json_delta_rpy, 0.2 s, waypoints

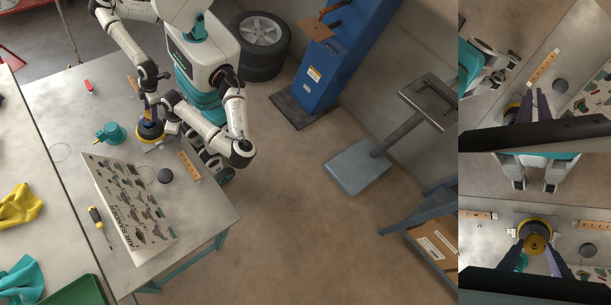R 334 36 146, 14 -1 -99, 5 100 0, 59. L 299 228 169, 1 0 -100, 67 74 1, 12. Base. Camera 526 801 1203, -32 -34 -88, -83 56 8

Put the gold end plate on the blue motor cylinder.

{"right": {"position": {"x": 5.5, "y": -0.8, "z": 0.0}, "rotation": {"roll": 0.0, "pitch": 0.0, "yaw": -0.7}, "grip": 0.38}}
